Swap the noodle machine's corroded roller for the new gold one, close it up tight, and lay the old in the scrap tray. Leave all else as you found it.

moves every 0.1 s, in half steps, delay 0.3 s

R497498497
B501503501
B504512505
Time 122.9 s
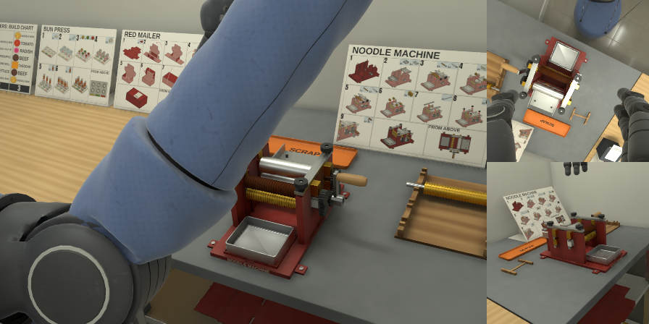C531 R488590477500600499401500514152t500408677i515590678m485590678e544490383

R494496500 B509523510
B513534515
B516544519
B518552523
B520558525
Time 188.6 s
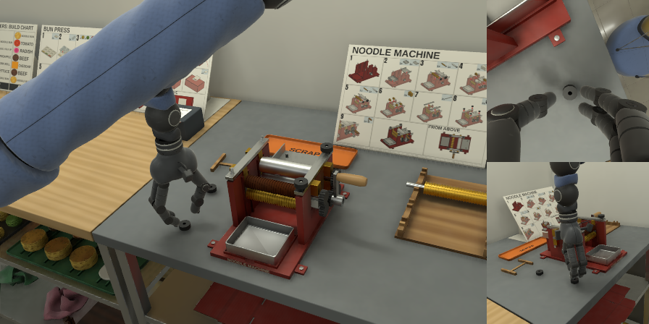C531 R445672484500600500413500451036t500470676i515529678m485529678e503522415

R541416485497574500500
R552418480497576500500
R561422476497580500500
R576424472498588501500e484474416
R590428467497594500500
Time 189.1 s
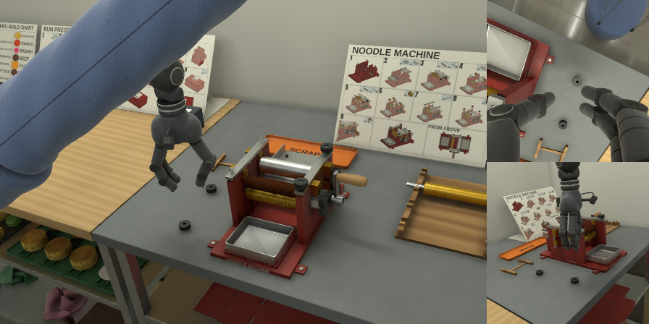C531 R453646481500600501403500523039t500468676i515530678m485530678e500510395

R602434464499598498500
R608444459499600498500
R614456457499600498500
R619466456497600500500
R619482456497600500500e495506462
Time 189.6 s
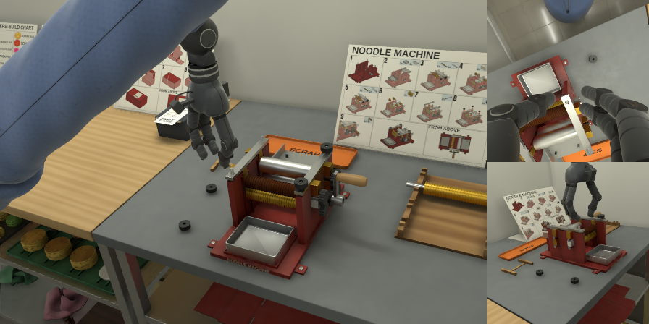C531 R474627474499600500450499587039t500468676i515530678m485530678e495504371

R613496458498596497500
R593514465498584497500
R569528473498568497500
R537536483498540497500
R511534495500516497500
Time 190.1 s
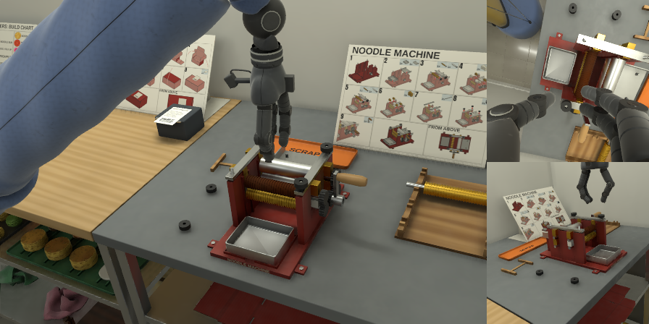C531 R505620463499600500538500592039t500468676i515530678m485530678e493506356

R499520498
hold
R499496498499500498500
R497496500
hold
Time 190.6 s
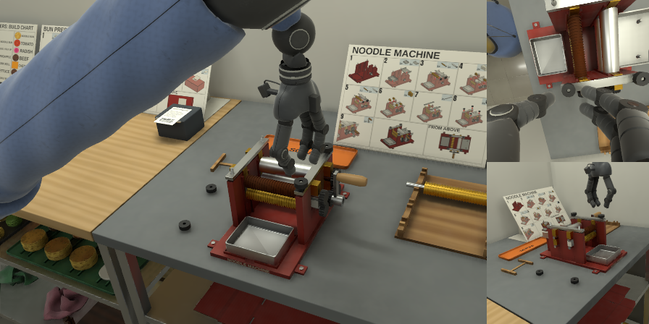C531 R515628459499600500567500574039t500468676i515530678m485530678e497511354

hold
hold
R498510497500520500500t500501500i500498500m500498500
R496524498500540500500t500506498i500494498m500494498
R497536500500550500500t500502499i500497499m500497499
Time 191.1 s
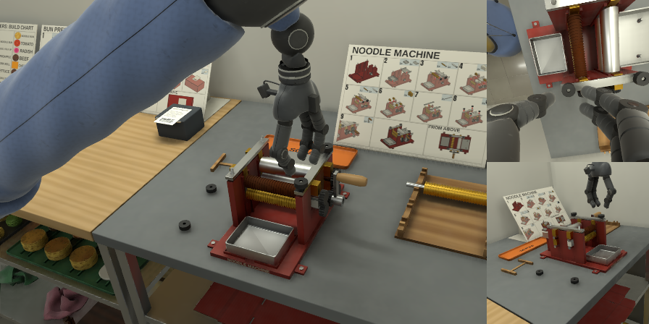C531 R515628459500600500567500574039t500468676i515530678m485530678e497511355

R497538500500546500500t500508498i500494498m500493498
R496536498502530499500t500504502i500495501m500494501
R494530499502512499500t500509502i500491501m500491501
R496516498t500504499i500496499m500496499
Rt500518493i500486495m500486495
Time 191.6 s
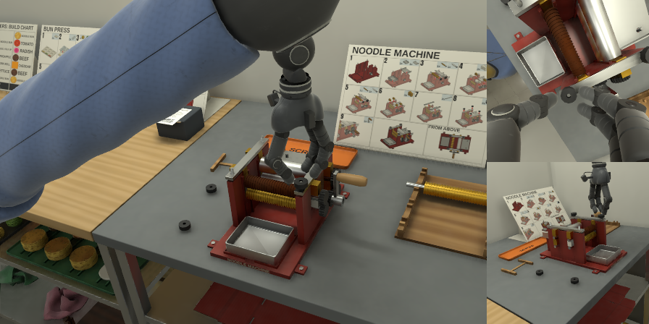C531 R515635459500600499587501550031t500472675i515526677m485526677e501517356

Rt500527486i500480491m500478490
Rt500525489i500481493m500479492
Rt500526488i500481493m500477491
Rt500527486i500480492m500476490
R499496498500496500500t500527487
R499496498500474500500
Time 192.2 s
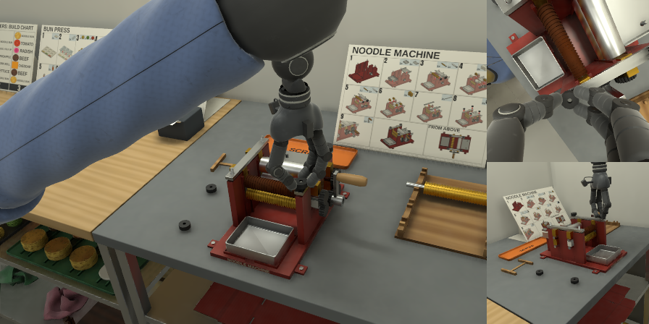C531 R514640459500600500589500545016t500480675i515518676m485520677e502519356

R498496497500446500500
R499496496500422500500t500525488i500482493m500479492e491476511
R498496497500408500500t500525488
R498496497500402500500t500527487i500479492
R498496497500400500500m500479491
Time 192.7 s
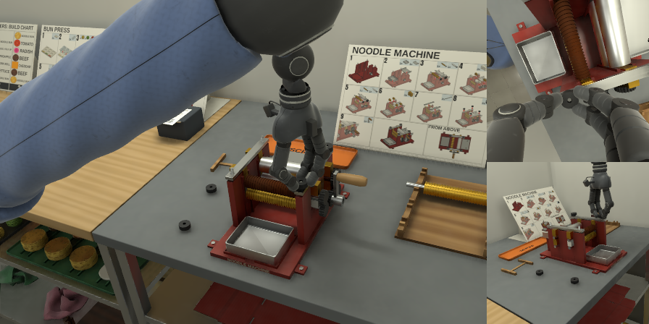C531 R515640459500600500574500567015t500480675i515518676m485518677e501518356

R499496498500400500500
R499496498500400500500
R499496498502400499500
R499496498502400499500t500526488i500481492
R499496498499402498500e484472522
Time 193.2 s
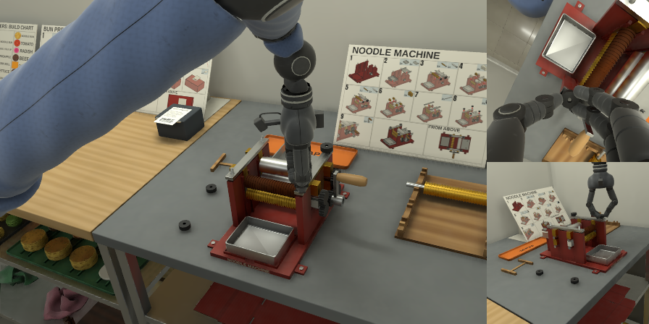C531 R515640459500600500494500600015t500480675i515518677m485518677e498510359

R499496498499402498500
R499496498500400500500t500525488m500480492
R499496498500400500500
R499496498502402499500
R499496498502402499500
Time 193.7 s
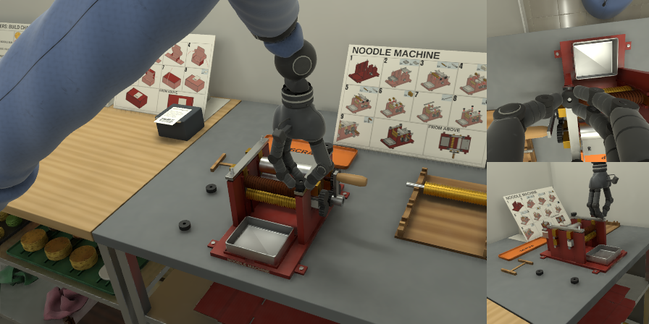C531 R516640459500600500422500563015t500480675i515518677m485518677e493503362

R499496498502402499500e483472527
R497496500500402497500
R497496500500402497500
R497496500500402500500
R498496497500400500500
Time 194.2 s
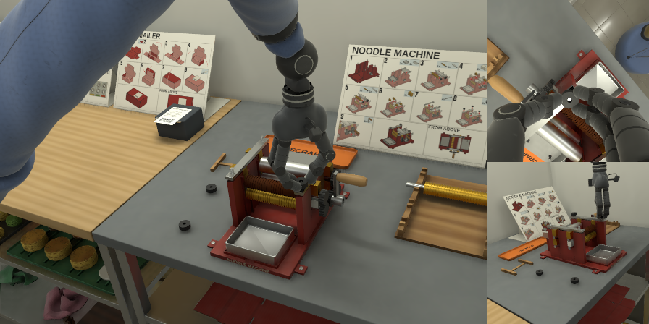C531 R516640460500600500405500468015t500480675i515518677m485518677e488495368

R498496497502400499500
R496496498502402499500
R496496498502402499500
R496496498502400499500e478476535
R496496498502400499500
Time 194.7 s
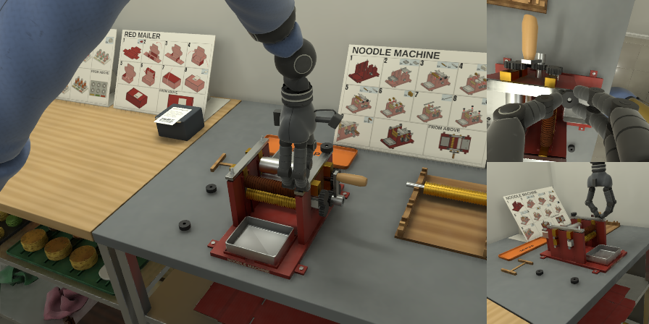C531 R515640460500600500467500406015t500480675i515518677m485518677e482488375

R496494498502402499500
R498496497500402500500
R498496497500400500500
R498494497500400500500
R498494497503402500500
